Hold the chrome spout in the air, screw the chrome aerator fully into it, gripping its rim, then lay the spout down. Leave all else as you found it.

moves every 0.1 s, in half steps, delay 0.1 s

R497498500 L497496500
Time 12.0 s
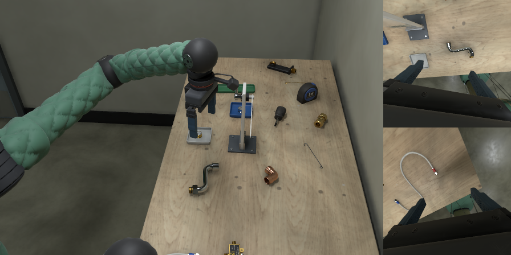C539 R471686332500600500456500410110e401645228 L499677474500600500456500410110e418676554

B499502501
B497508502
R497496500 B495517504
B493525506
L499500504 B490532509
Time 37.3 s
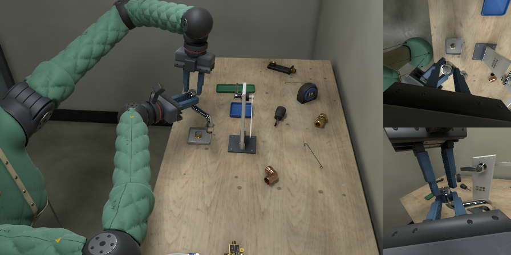C539 R493678510579513560561498421026e453657351 L492673509489599491596508475031e428649614

L497496497507430507500
L497496497503470503500
L497496497501488501500
L497496500500492500500
L497496500500494500500
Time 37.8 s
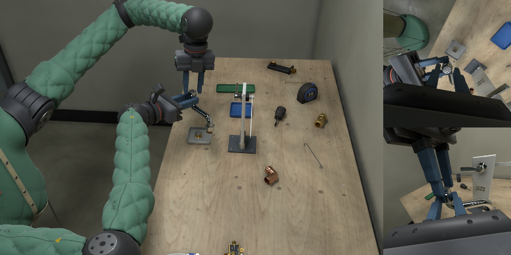C539 R493678510579513560561499421026e453657351 L491672509489599491597512519031e427648614

L496496499500494500500e505506497
L497496497501494501500e507506498
L497498497501494501500
L499498499500492500500
L496496499501492499500
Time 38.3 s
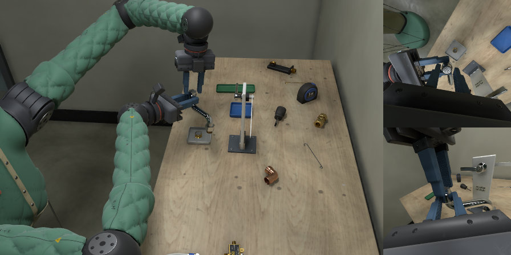C539 R493678510579513560561498421026e453657351 L491673509489599490596513525031e427649614

L496496499501492499500
L497496497501494501500
L499496499501494501500
L499496499501494501500
L497496500500492500500
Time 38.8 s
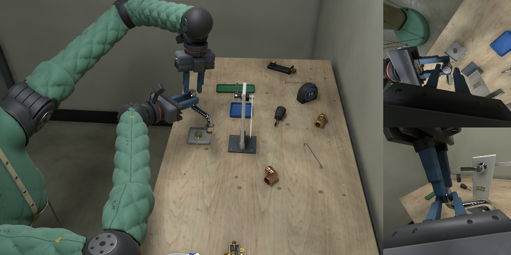C539 R493678510579513560561498421026e453657351 L492672509489599491594513531031e427648614

L497496495500492500500
L497498489e498466493
L496498486501496501500e491438489
L497494492501494501500e481428491
L497494503500492500500e474434493
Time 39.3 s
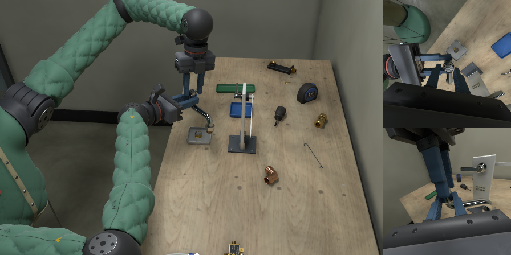C539 R493678510579513560561499421026e453657351 L492673507489599491592514536031e426642613

L498494511500490500500e469438496
L496496510501490499500e474444493
L496498502503492500500e485452489
L497498497501494501500e492458488
L497496497500494500500e491458486
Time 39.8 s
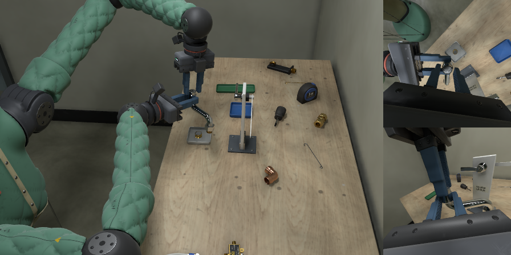C539 R493678510579513560561498421026e453657351 L491673509489599491589514543031e419627612

L497494500500492500500e488458486
L496496499500492500500e491460486
L499498499501494501500e493456483
L497496497501494501500e493454481
L496496499501492501500e490456481
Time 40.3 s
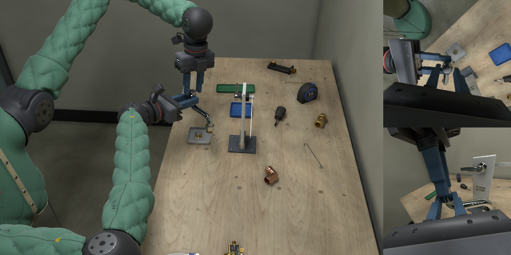C539 R493678510579513560561498421026e453657351 L492673509489599490586514549031e414616609

L497496500501492499500e489456479
L497496500501494499500e495468485
L497496500e502486491
hold
L497498500500500500469
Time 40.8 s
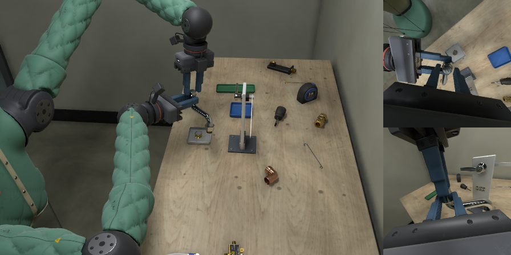C539 R493678510579513560561498421026e453657351 L491672509490599491584514553031e411607605

hold
L497496497
hold
hold
L497496500497528497500
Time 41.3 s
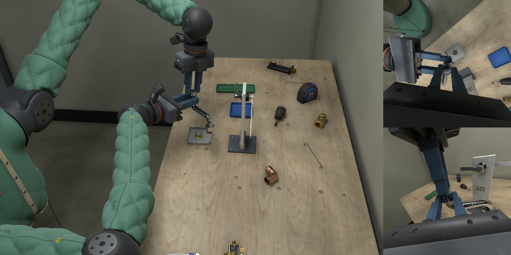C539 R493678510579513560561499421026e453657351 L491672509489599491584514553022e411607605

L497496500491572492500
L497498500488602489500
L499498499488610489500
L497496497488614489500
L497496497488612489500e530556511
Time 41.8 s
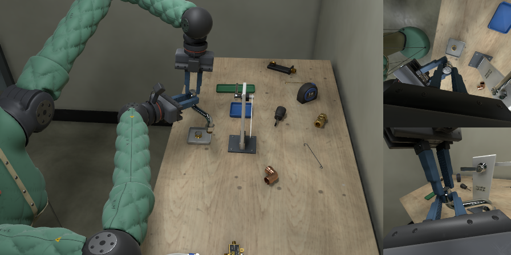C539 R493678510579513560561498421026e453657352 L492673509490599491598508482022e415618610

L497496497488612489500
L497496500488612489500
L497496500488612489500
L497496497488612489500e520534502
L497496497488614489500
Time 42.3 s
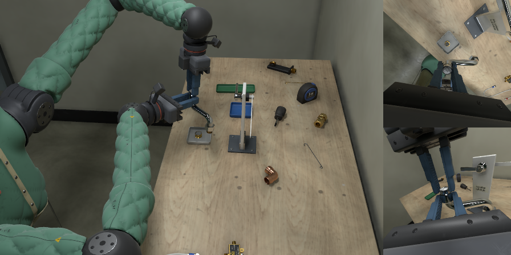C539 R493678510579513560561499421026e453657352 L491673509490599490536495407022e419630613

L497496497488612489500
L497496500488612489500
L496496499488612489500
L499496499488612489500e514520499
L497496497488612489500
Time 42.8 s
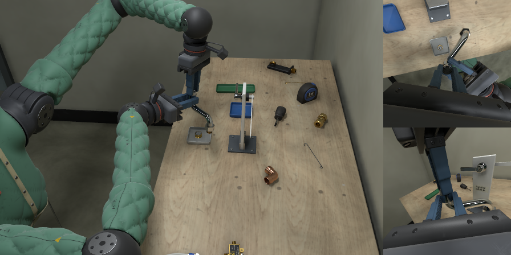C539 R493678510579513560561498421026e453657351 L491673509490599490440486421022e422637613

L499498499488614489500
L496496499488616489500
L496496499488612489500
L497496497488614489500e511516499
L499496499488614489500
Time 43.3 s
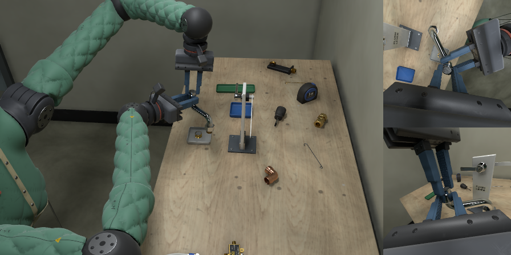C539 R493678510579513560561499421026e453657351 L491673509490599490401491512022e424640614

L499498499488614489500
L497496500488612489500
L496496499488614489500
L497496497488614489500
L497496497489612488500e510512498
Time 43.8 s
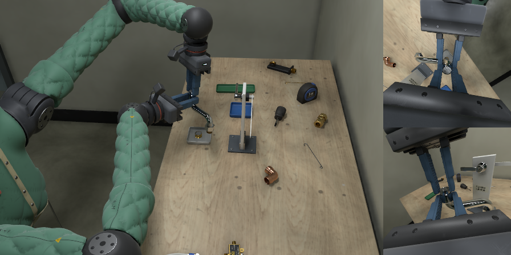C539 R493678510579513560561499421026e453657351 L491673509489599490459505591022e425643614

L499496499488614489500
L497498500488612489500
L497496500488612489500
L496496499487612488500
L497496497490586491500
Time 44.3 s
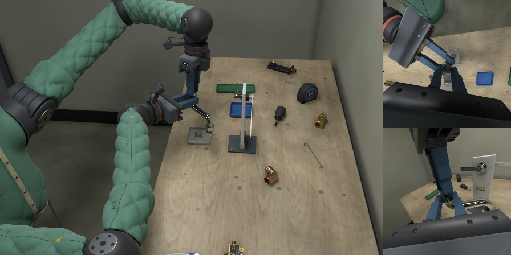C539 R493678510579513560561499421026e453657351 L491673509489599491555514582022e426645614

L497496497496542496500
hold
hold
L497498500500500500510
L497496500500500500509
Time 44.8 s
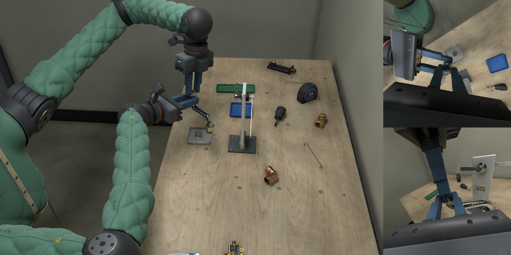C539 R493678510579513560561499421026e453657351 L491673509489599490577514563022e426645614

hold
L497496497
L497498497500490500500
L497498497504454504500e504504498
L497496500509416508500
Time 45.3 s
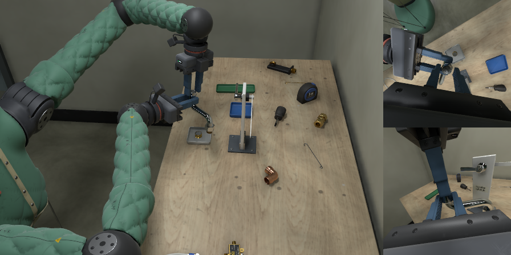C539 R493678510579513560561499421026e453657351 L491673509489599490573514567031e426646614

L497496500512394511500
L497496497512392511500
L497496497512392511500
L497496497513392509500e504498498
L497496500513392509500
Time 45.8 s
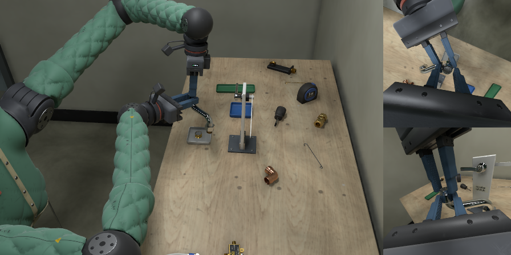C539 R493678510579513560561498421026e453657351 L491673509489599490489509599031e425644614

L497498500512392511500
L496496499510392509500
L497494497510394509500
L497496497512392511500
L499496499512390511500
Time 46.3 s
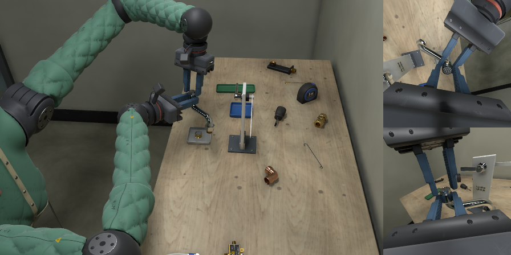C539 R493678510579513560561498421026e453657351 L491673509490599490412496547031e424643614

L497496500512392511500e500490497
L496496499512392511500
L496496499512392511500
L497496497510394509500e500490497
L497496497510394509500
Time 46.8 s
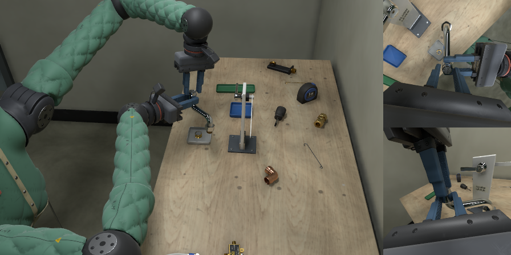C539 R493678510579513560561498421026e453657351 L491673509489599491413486453031e423639614

L499498499512394511500
L497496500512392511500e498482496
L496496499510392509500
L496498499510394509500
L499496499512392511500e497478495
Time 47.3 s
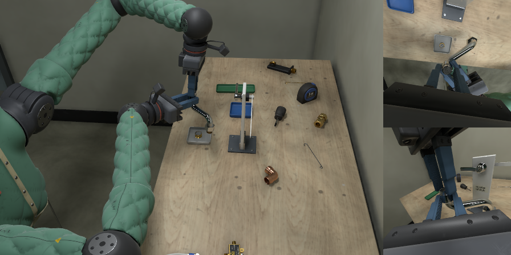C539 R493678510579513560561498421026e453657351 L491673509490599490491489401031e421635613

L499496499512392511500
L497496497512392511500
L496496499510392509500
L496496499510394509500e491466492
L497496500510394509500
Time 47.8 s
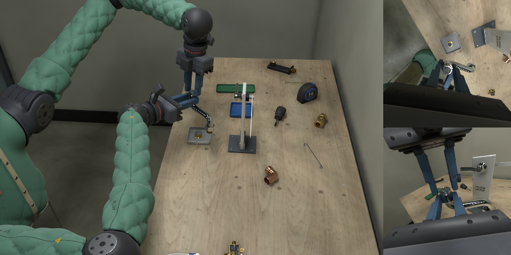C539 R493678510579513560561499421026e453657351 L491673509490599490577502436031e419628612

L497496500510404509500e494462486
L496496499506438505500
hold
L499496499
L499496499500500500469
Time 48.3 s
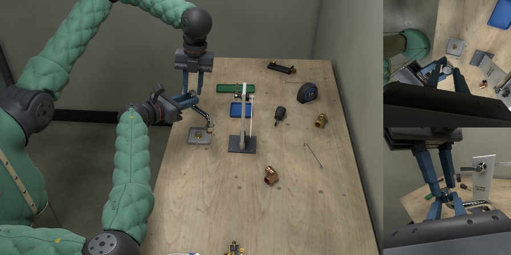C539 R493678510579513560561499421026e453657351 L491673509490599490599509487031e416621611

hold
hold
hold
hold
hold
L497498500499512499500
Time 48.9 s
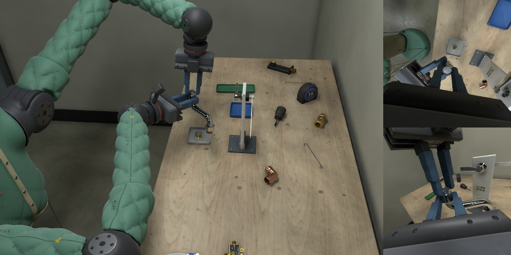C539 R493678510579513560561499421026e453657351 L491673509490599490599509487023e416621611

L497498500497552495500
L499498499492590491500
L499498499488612489500e526546507
L499498499488614489500
L497498500488614489500
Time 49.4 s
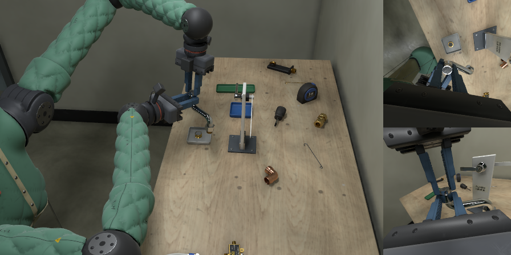C539 R493678510579513560561499421026e453657352 L492673509489599490571501429023e418627612

L496496499488614489500
L497496497488614489500e517530502
L497496497488614489500
L499498499488614489500
L499496499488614489500
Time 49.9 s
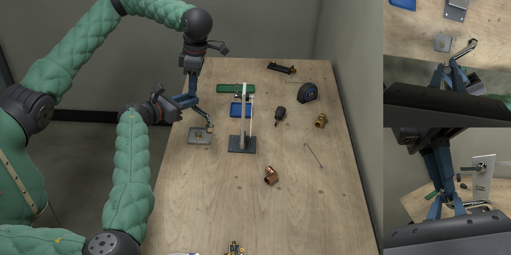C539 R493678510579513560561499421026e453657351 L491673509489599490475488404023e422636613

L496498499488614489500
L496498499487616488500
L497498497487614488500e511518499
L499496499488618489500
L497498497488616489500
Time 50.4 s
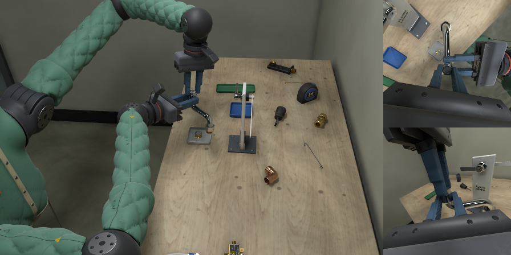C539 R493678510579513560561499421026e453657351 L491673509490599490404487474023e423640614

L497498497487616488500e510516498
L496496499487616488500
L497498500488614489500
L499496499488616489500
L497498497488614489500e510510498
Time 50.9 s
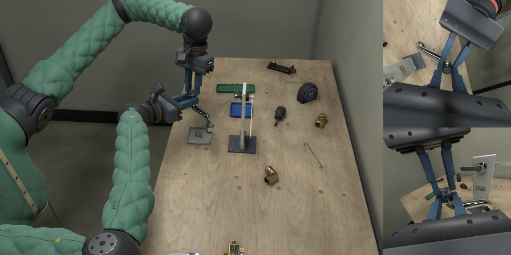C539 R493678510579513560561499421026e453657351 L491673509490599490429500571023e424643614

L497498497488614489500
L496498499488616489500
L496498499489614488500
L496498499487616488500e507512498
L497498497488616489500
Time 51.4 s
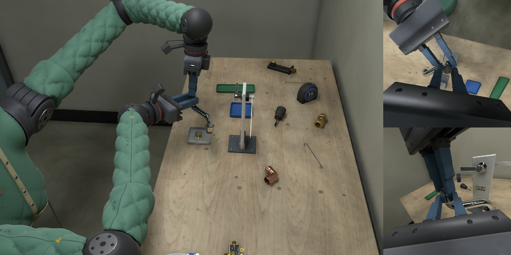C539 R493678510579512560561499421026e453658351 L491673509490599490524512596023e425645614

L499498499490606491500
L497496500493566493500
hold
L496498499499506499500
hold
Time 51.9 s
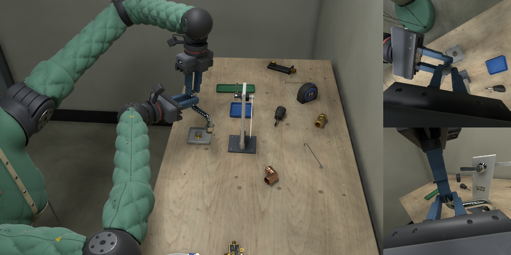C539 R493678510579513560560498420026e453657352 L491673509489599490574515565023e426646614

hold
L499498499501500499511
hold
hold
L496496499
L496492499
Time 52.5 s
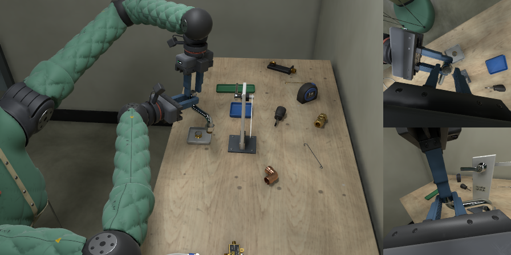C539 R493678510579513560561499421026e453657351 L492673509490599490575514565034e426646614

L497482500
L500470503
L505452507
L509440516501496501511e507484493
R499496499499502504500 L519442539501486501500
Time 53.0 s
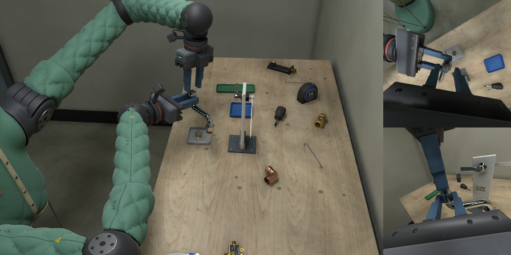C539 R493678510579513560561498421026e453657351 L492668510490599490575514565034e426644613

R501496499496504510500 L527454559503478503500
R506496500494506516500 L531464571503474503500
R508496494490510523500e497454519 L531468571503472503500
R511498485490514529500e495448514 L521478554501480501500
R510498480488514532500e494448513 L512484532503488500500
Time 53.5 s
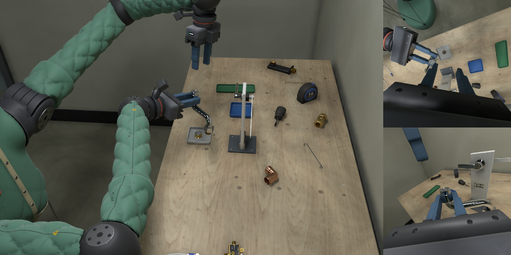C539 R494678509579524556557502418026e452651353 L499657524489599490561515578045e424646615

R511500472489514533500e493458507 L503490511503494500500
R511500467489514533500e492460506
R511502461488514535500
R512506460486514533500
R510508456486514533500
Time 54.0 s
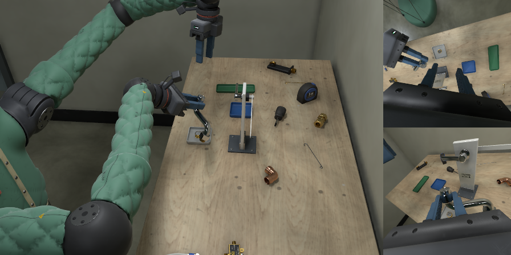C539 R498679502574552542545509411026e450639354 L501655529490599490556514581045e423647615

R510510453489516533500
R509512451489516533500
R510516450489514533500e500500500
R510520450486514533500e501502501
R509522451486514533500e504510504
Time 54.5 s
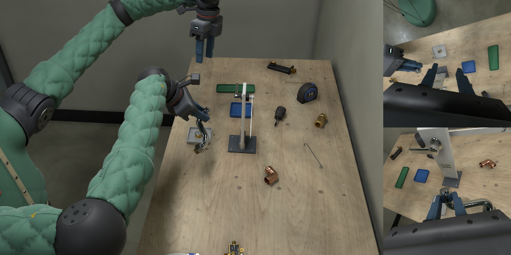C539 R501683490559576527529511405026e448635351 L501655529490599490557514581045e423647616

R507526453488514535500e507520507
R507528453489514533500e508520509 L497498500
R507532456489514533500
R505534461488514532500
R504540466486514533500
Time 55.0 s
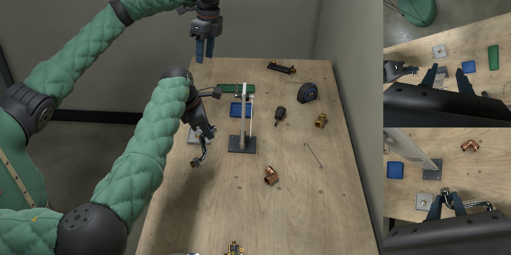C539 R504691478536593512514507401026e449638350 L501656529490599490557514581045e423647616

R503544470488514535500
R503546476489514533500
R503552481489514530500
R499564489491510522500e514542532
R498568496495506512500e513544525
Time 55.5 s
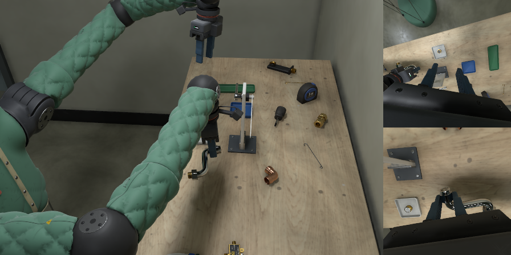C539 R506703471507600499501499400026e452646355 L501656529490599490557514581045e423647616

R497552497e509536516
R497536497e508532512
R497522497e505520510
R499516499
hold
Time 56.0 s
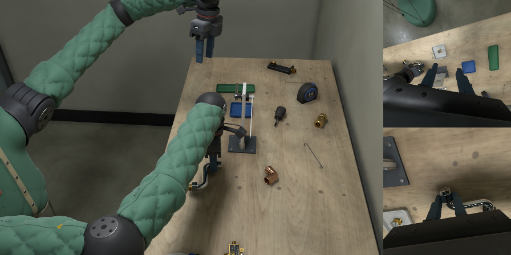C539 R506717471502600497498497400026e453653357 L501655529490599490557514581045e423647616

hold
hold
R499498499500500500519
hold
hold
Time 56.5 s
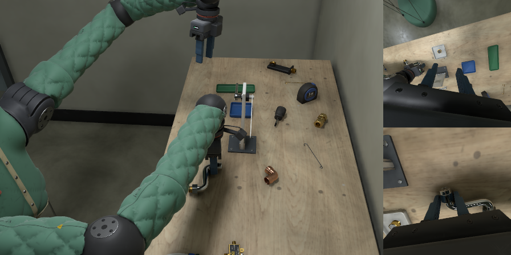C539 R506718471502600497498497400043e453653357 L501656529490599490557514581045e423647616

hold
R496494499
R496484499
R497466500
R497440500
R496418502
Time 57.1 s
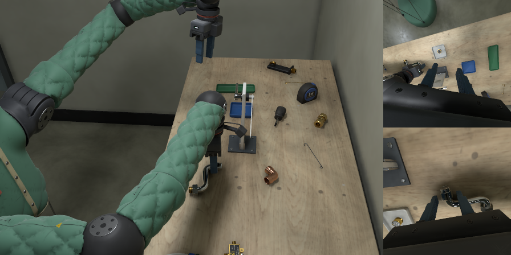C539 R506714471502600497498497400045e453652357 L501656529490599490557514581045e423647616

R493408502e497460519
R496410502e495460517
R496432502e498476517
R497460500e501490517
R497480500
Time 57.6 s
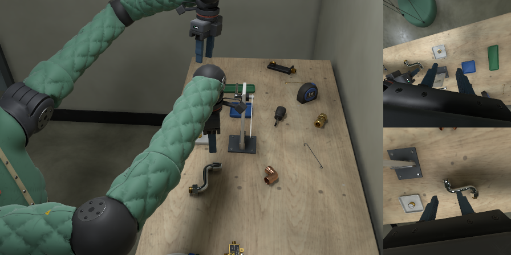C539 R505695472502600497498497400045e451642358 L501656529490599490557514581045e423647616

hold
hold
hold
hold
hold
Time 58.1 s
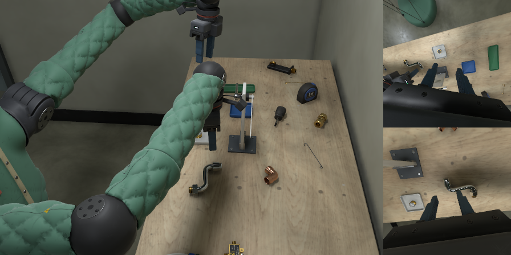C539 R505693472502600497498497400045e451641358 L501656529490599490557514581045e423647616

hold
hold
hold
hold
